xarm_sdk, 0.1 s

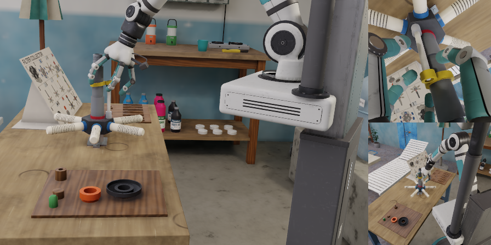R 625 94 196, 33 23 -92, 74 54 40, 102, tips 0 -55 147, 27 -9 147, 36 49 147, -36 49 146, -27 -9 147. Base. Camera -267 1235 482, 44 -85 -27, -88 -47 6
arm.set_servo_cartesian([625.1, 93.5, 196.3, 156.4, 0.5, 126.3])
arm.set_gripper_position(547)
arm.move_thumb(0.0, -54.6, 147.0)
arm.move_index(26.9, -8.6, 146.6)
arm.move_middle(35.5, 49.4, 146.8)
arm.move_ring(-35.9, 49.4, 146.4)
arm.move_little(-26.8, -8.9, 146.8)
base.move(0.0, 0.0, 0.0)

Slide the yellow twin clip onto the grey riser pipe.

arm.set_servo_cartesian([625.2, 92.5, 201.1, 156.4, 0.5, 126.3])
arm.set_gripper_position(549)
arm.move_thumb(0.0, -54.9, 147.0)
arm.move_index(27.6, -9.0, 146.7)
arm.move_middle(35.8, 49.7, 146.8)
arm.move_ring(-36.1, 49.4, 146.3)
arm.move_little(-27.2, -9.2, 146.8)
base.move(0.1, -0.1, 0.0)
